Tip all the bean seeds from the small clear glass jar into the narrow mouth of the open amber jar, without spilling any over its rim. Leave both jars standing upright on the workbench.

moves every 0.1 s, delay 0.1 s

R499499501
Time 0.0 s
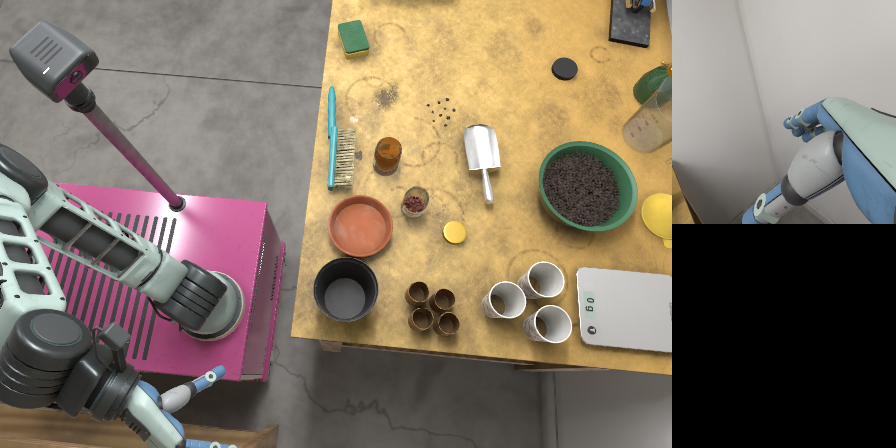C571 R468652242579559517533482408081t513490603i518589604m503590605r489590602l476588586e359677329

R503504507500499500500
R509510518501496500500
R515517528502494501500
R519521535502492501500
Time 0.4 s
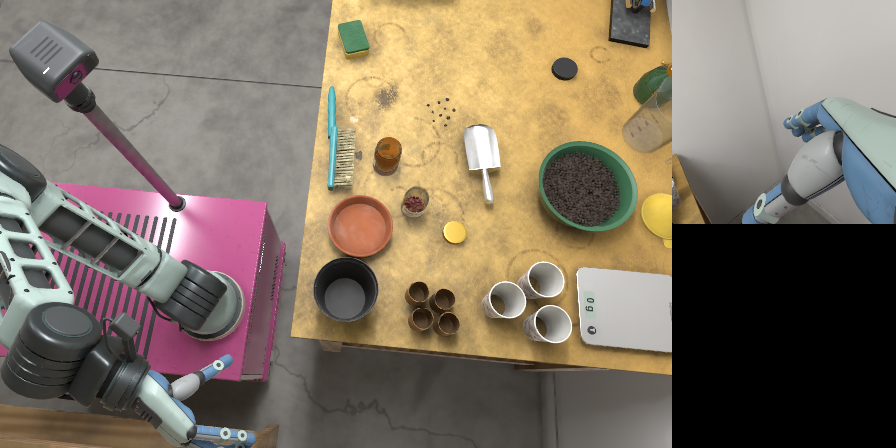C571 R470655247578559520537483409081t513490603i518589604m503590605r489590602l476588586e357678329

R521524539502489501500
R522525540502488501500
R523526541502487501500
R524526541502485501500
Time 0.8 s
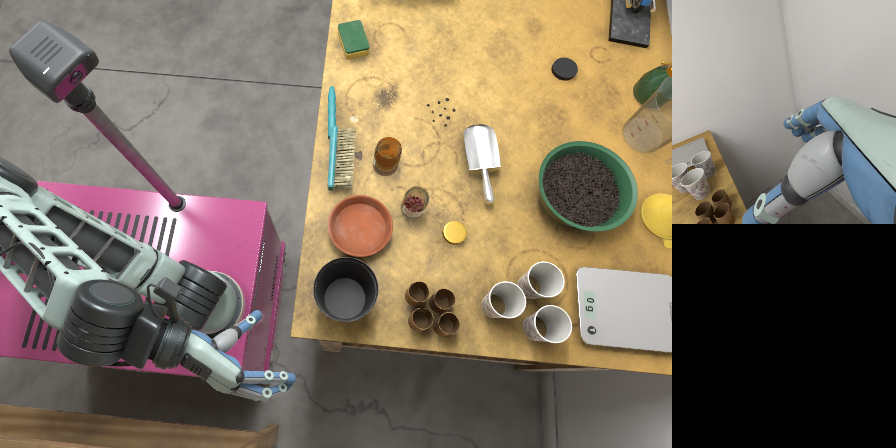C571 R480666265573560534551486415081t513490603i518589604m503590605r489590602l476588586e352681328

R524526540502484501500
R524526540502484501500
R524526540502484501500
R525528540502483502500
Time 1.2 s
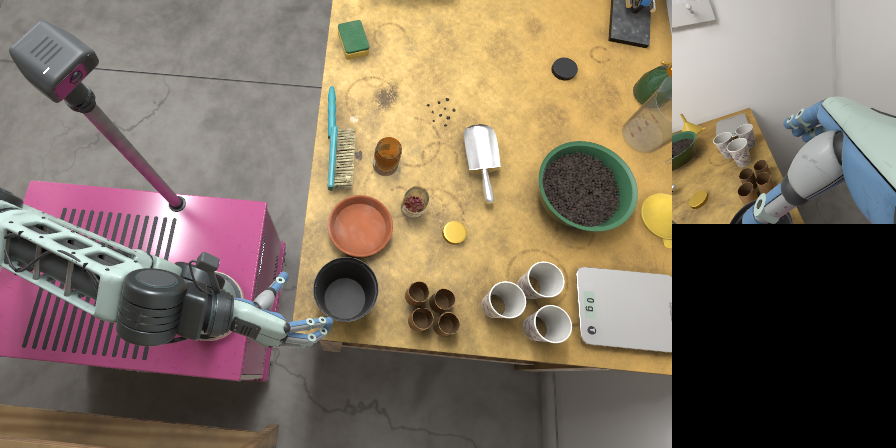C571 R490678283562560551569489429081t513490603i518589604m503590605r489590602l476588586e349681318

R525528540502483502500
R526527540502483501500
R525527539502484501500
R526529538502485502500
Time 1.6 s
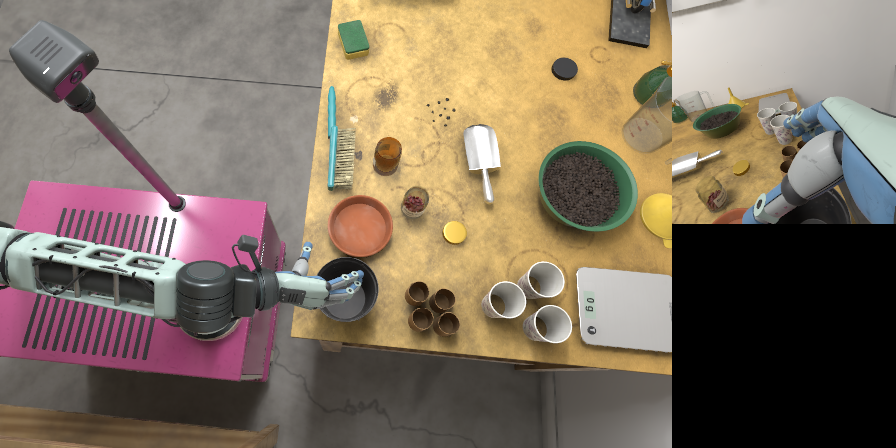C571 R501690301545559566585493448081t513490603i518589604m503590605r489590602l476588586e352677302

R526528539502487502500
R526528539502489501500
R526529538502492501500
R526530537502496501500
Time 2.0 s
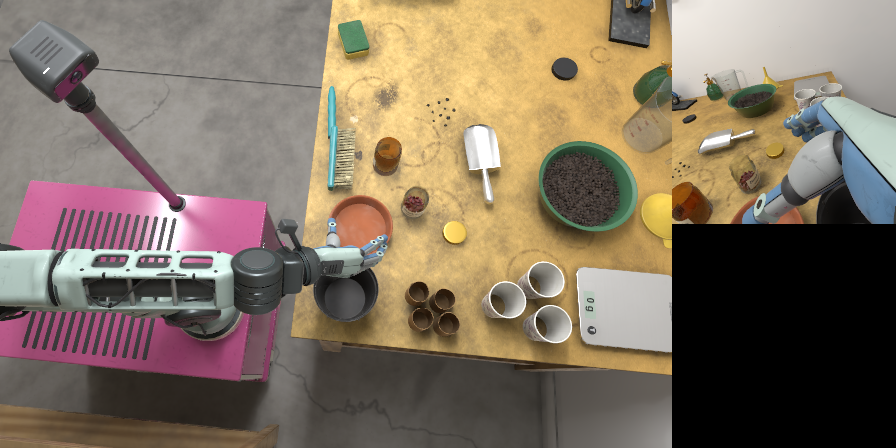C571 R513704320530558575594497465081t513490603i518589604m503590605r489590602l476588586e370669285

R525531538502502501500
R524530537501509501500
R520526530501512501500
R515519521501513501500
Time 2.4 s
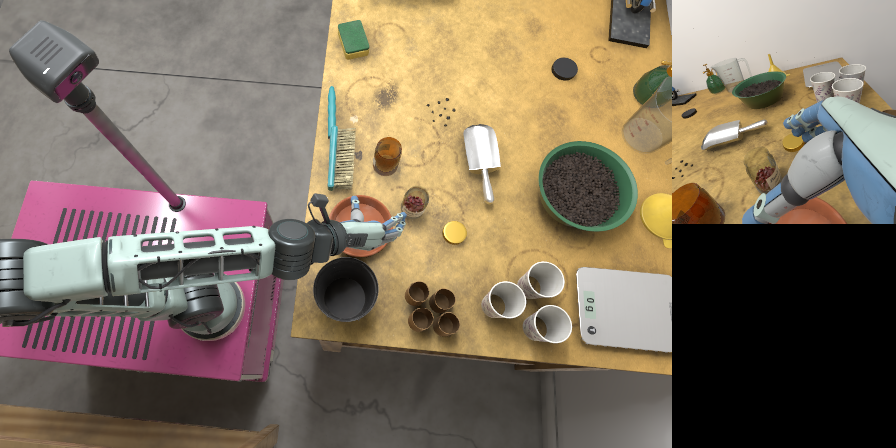C571 R524717335536558573590499457081t513490603i518589604m503590605r489590602l476588586e384664288

R509513515501513500500
R507509512500512500500
R506507510500510500500
R504506507500508500500
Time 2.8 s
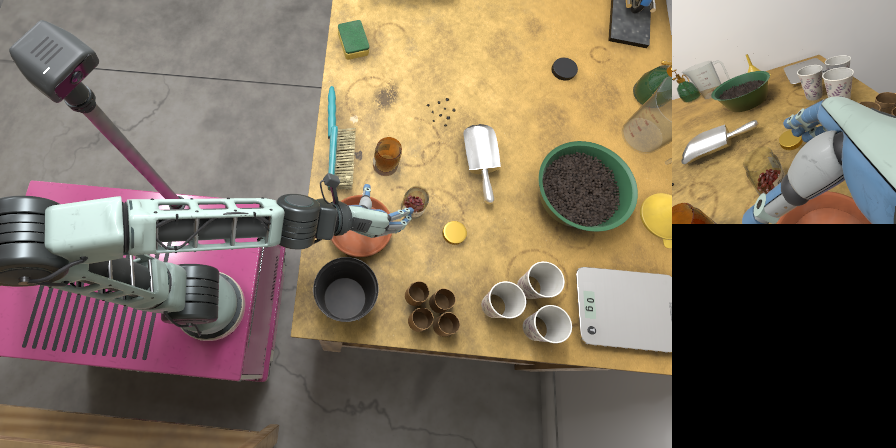C571 R527721339547557567582500443081t513490603i518589604m503590605r489590602l476588586e386663300

R501504504
hold
R500499500
hold
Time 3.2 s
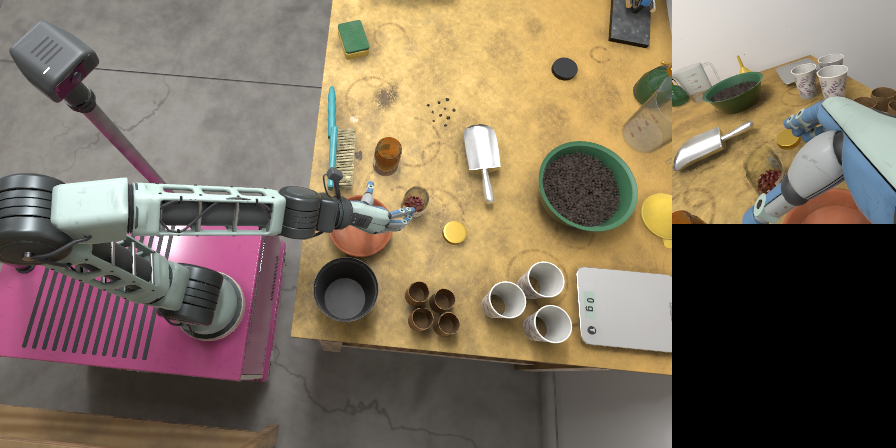C571 R528723340550557565579500439081t513490603i518589604m503590605r489590602l476588586e386663309

hold
hold
R498498500
hold
hold
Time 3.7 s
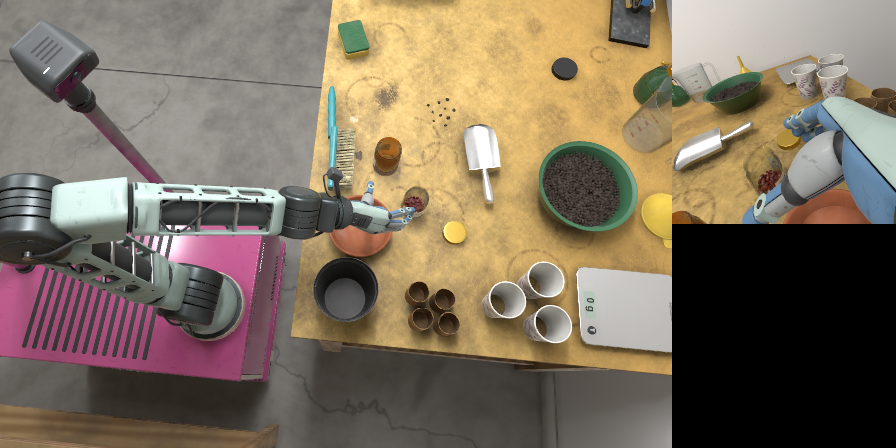C571 R528723340550557565579500439081t513490603i518589604m503590605r489590602l476588586e386663309

R509504504t500501501i500499501m500498500r500498500l500499501
R519510508t500505501i500498501m500499500r500496500l500497501
R525516511t500514503i500493502m500496500
R526521512t500504501i500497501m500499500r500496500l500498501e543494494
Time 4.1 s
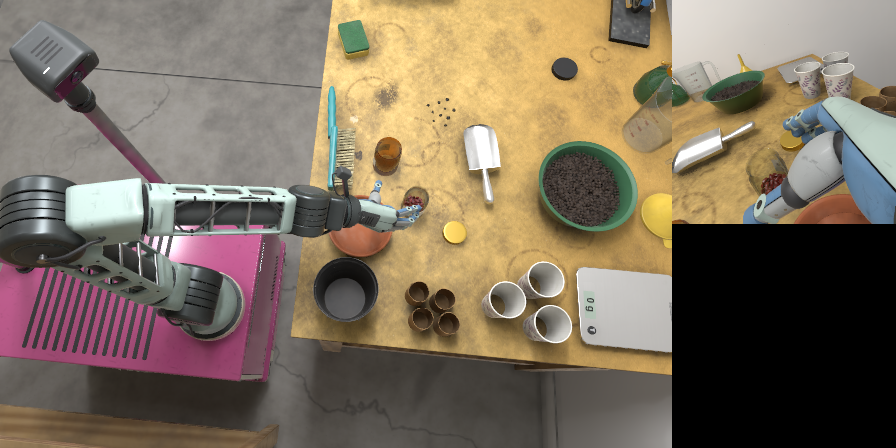C571 R535727343550557565579500439079t513495605i518586605m503588605r490586602l476585587e396661306

R523526511t500507501i500497500m500498500r500498500l500499501e543495495
R519528510t500498499m500497500r500497500l500498502e542497493
R513527508t500502500m500498500
R508524505500501500500t500512500i500495501m500495500r500496500l500497502
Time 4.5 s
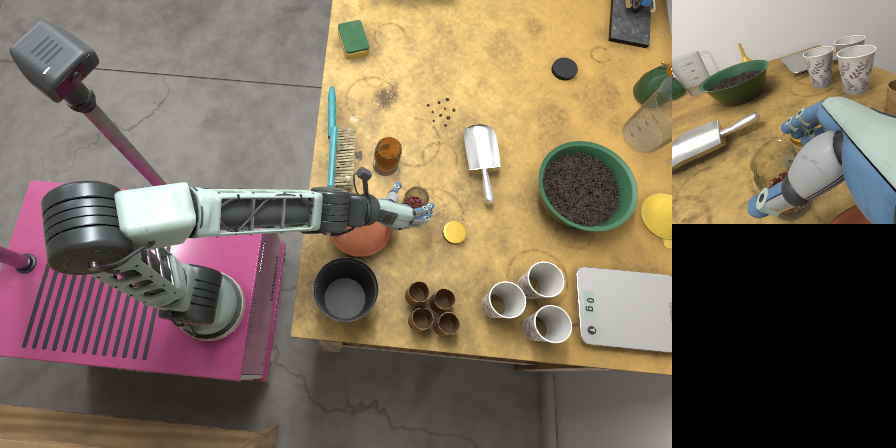C571 R544739347550557565580500439072t513499605i518582606m503585605r490583602l476583588e413660304

R504518503t500499500i500498500m500499500
R501513502t500508500i500495500m500497500
R500507501t500494499i500500499m500497500
R499501501t500503500i500499500m500498500
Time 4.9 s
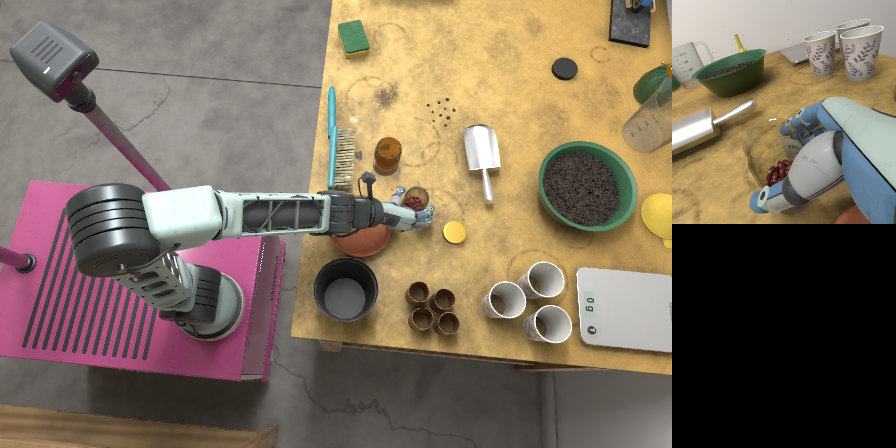C571 R545745348550557565579500439062t513505605i518578606m503582605r490580602l476581589e419660303

Rt500494499i500502500m500498500
Rt500501499i500496500m500496500r500496500l500499501
Rt500501499i500497499m500495500r500495500l500498501
Rt500504500i500497500m500495500r500495500l501497501
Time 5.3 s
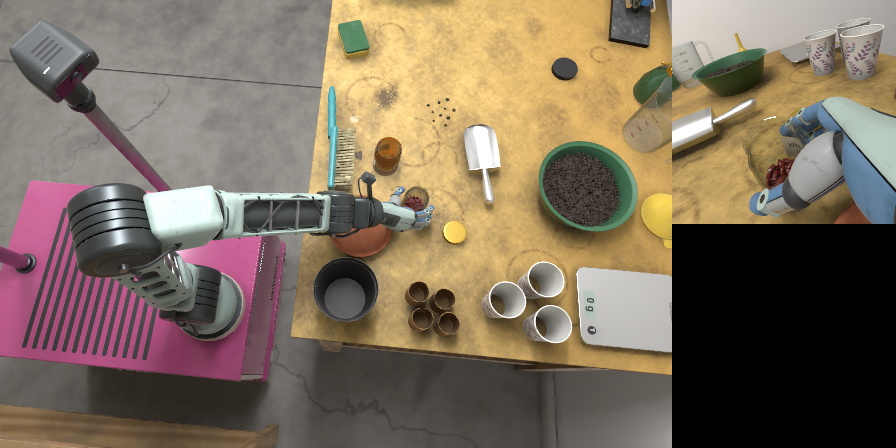C571 R545745348550557565579500439060t513504604i518576605m503577605r490577602l476580590e419660303

Rt500505500i500495500m500495500r500495500l501495502
Rt500505500i500494500m500495500r500495500
Rt500504500i500496500m500495500r500495500l500492501
Rt500499500i500501500m500495500r500495500l500495500
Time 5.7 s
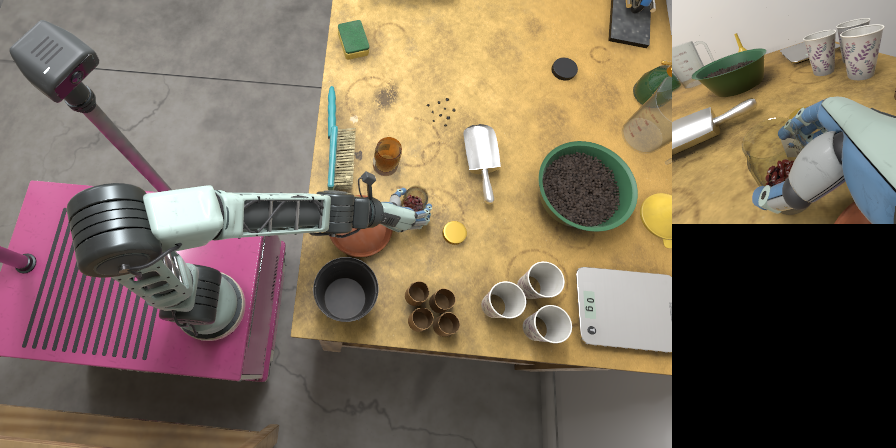C571 R545745348551557565579500439052t513507604i518572605m503573605r490572602l477575592e419660303

Rt500507500i500497500m500499500r500496500l500495500
Rt501519498i500490500m500497500
Rt502531494i500485499m500494499r500497500
Rt502531493i500485498m500492498r500496500
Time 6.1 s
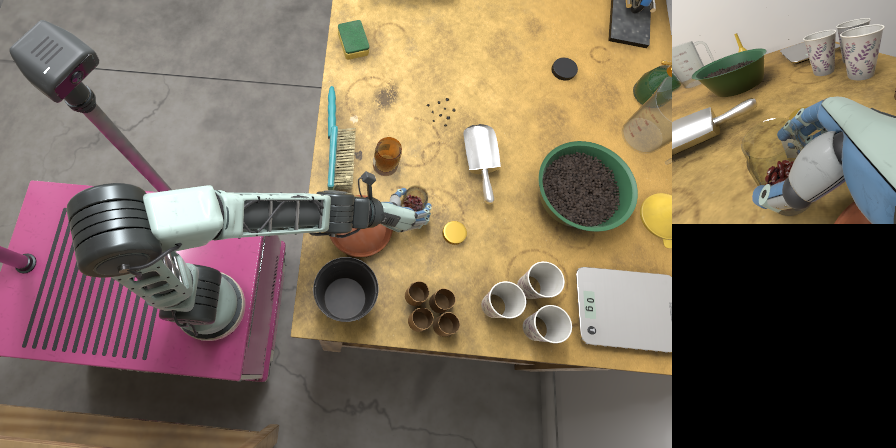C571 R545745348550557565579500439050t513509605i518571606m503572605r490569602l477569592e419660303

Rt501531492i499483497m500490498l500498500
hold
hold
hold
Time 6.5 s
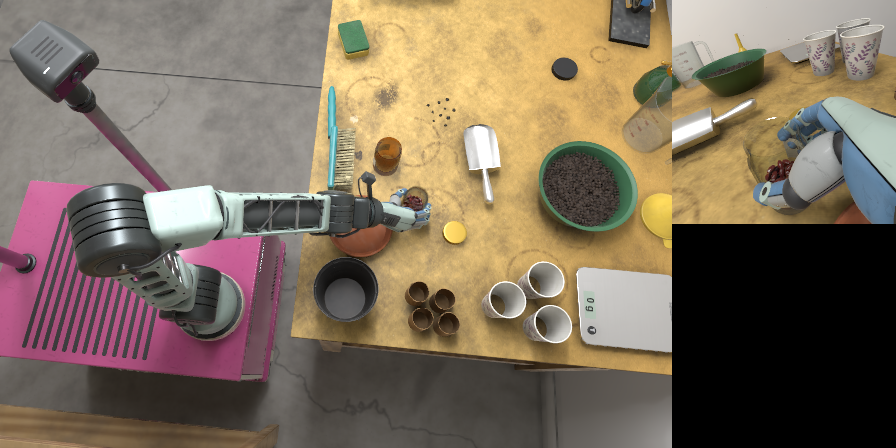C571 R545745348551557565579500439048t514510604i518570605m503571605r489570602l477567592e419660303

R499489501
R498480502498499501500
R497477503494498501500
R496479503491498501500
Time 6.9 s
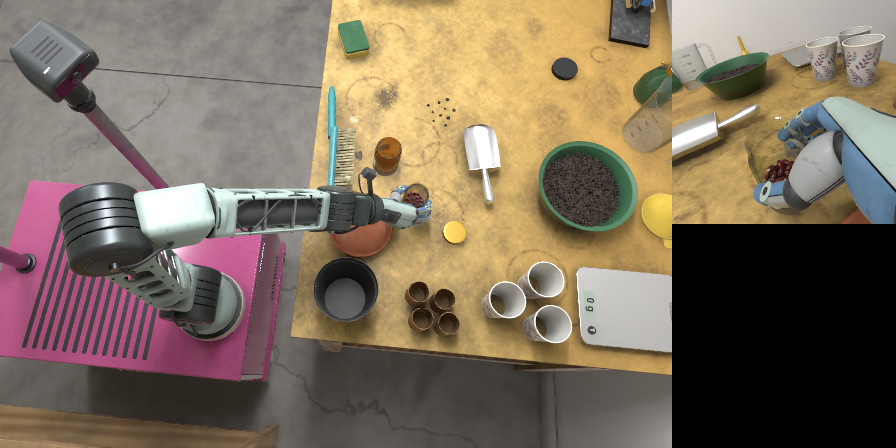C571 R544740349549559564580499439048t513510604i517570605m503571605r489569602l477567592e416660304

R495481504491498501500
R496484505491498501500
R495484506489498502500
R494485507488497502500
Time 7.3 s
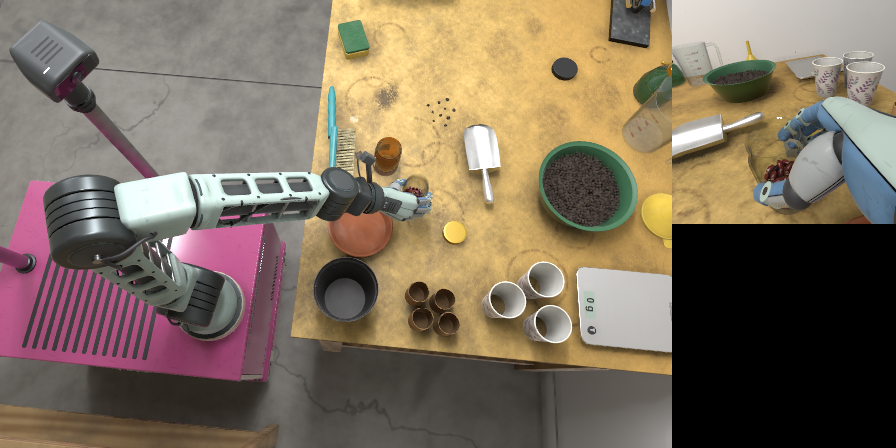C571 R543733350547569556581492442048t513510604i517570605m503571605r489569602l477567592e410660307

R492485508486497502500t500530493i500483498r501495499
R491485508484497503500
R489486510483496504500
R489488511483496504500
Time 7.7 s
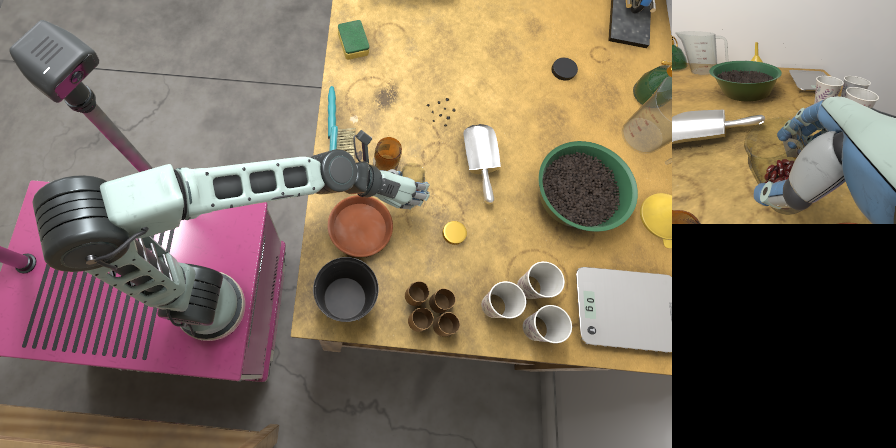C571 R539727353540583540585483450048t513510604i518570605m503571605r489569602l477567592e407660306

R489489511483496503500
R490491510483496503500
R489492511482496504500
R490493511483497504500
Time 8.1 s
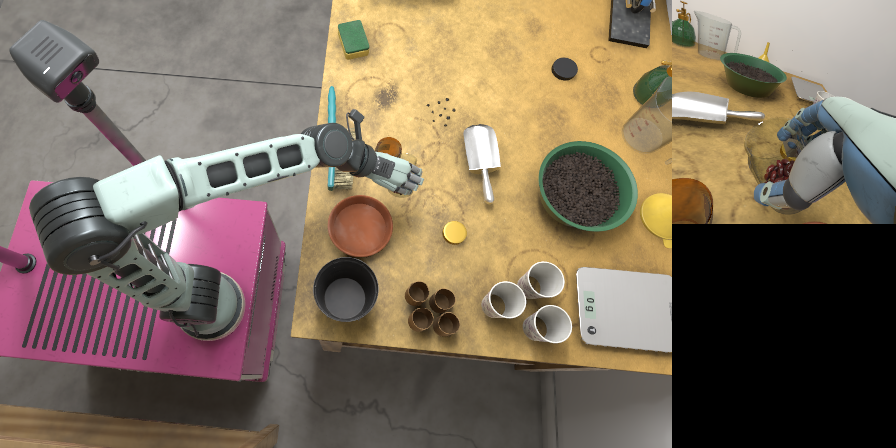C571 R534724357533592519589476460048t513510604i518570605m503571605r489569602l477567592e407660305

R490494510483497503500
R490495510483496503500
R492496509484497503500
R492498508485497503500
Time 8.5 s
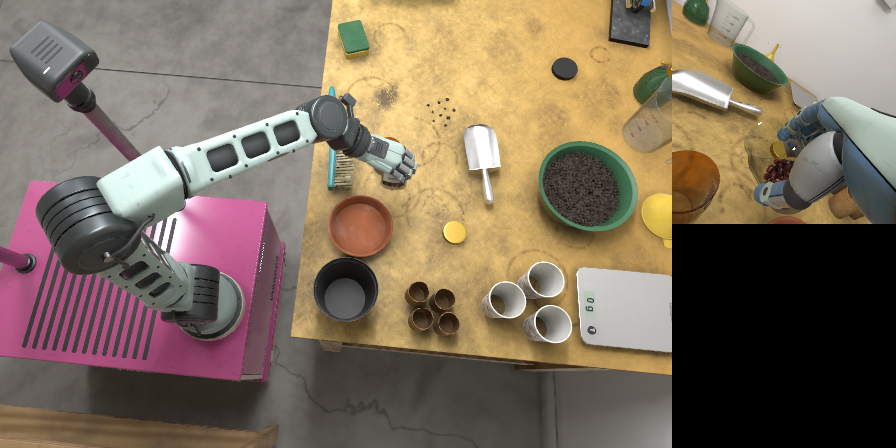C571 R531722360529596499591472470048t513510604i518570605m503571605r489569602l477567592e410660305

R494499506487497503500
R495499505490498502500
R497499503494499501500
hold
